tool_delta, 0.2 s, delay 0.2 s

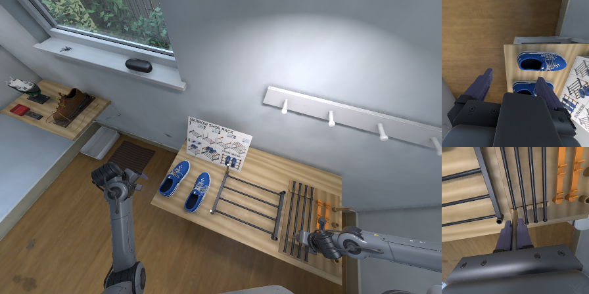R 382 829 -74, 0 100 0, 93 0 -36, 13. L -407 721 151, 0 100 0, 52 0 85, 94. Base. Camera 1791, 0 89 45, 100 0 0

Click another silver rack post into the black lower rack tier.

R462435501500500500487 L500500500 B500500500
